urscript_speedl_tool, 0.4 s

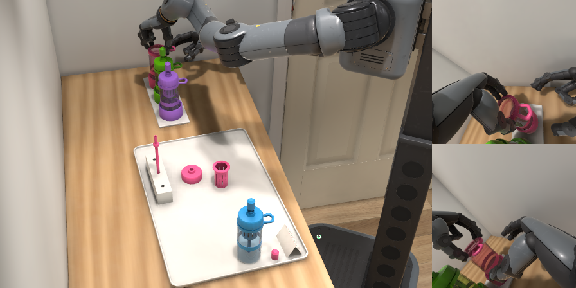R -119 1084 1777, -77 25 -58, -60 0 80, 76, tips 17 1 124, 28 93 125, 6 93 125, -13 40 67. L -187 1036 1728, -1 100 0, 81 1 -59, 54, tips 16 -10 123, 27 -80 125, 6 -81 124, -13 -42 57. Camera 1183, 0 64 77, 100 0 0

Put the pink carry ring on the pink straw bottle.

speedl(in_tool([0.000, 0.000, 0.000, 0.00, 0.00, 0.00]), a=5) # right
rq_move(52) # right
set_thumb([0.000, 0.000, 0.000]) # right
set_index([0.000, 0.000, 0.000]) # right
set_middle([0.000, 0.000, 0.000]) # right
set_ring([0.000, 0.000, 0.000]) # right
speedl(in_tool([0.001, 0.000, 0.023, -0.01, 0.02, 0.00]), a=5) # left
rq_move(150) # left
set_thumb([0.000, 0.000, 0.000]) # left
set_index([0.000, 0.000, 0.000]) # left
set_middle([0.000, 0.000, 0.000]) # left
set_ring([0.000, 0.000, 0.000]) # left
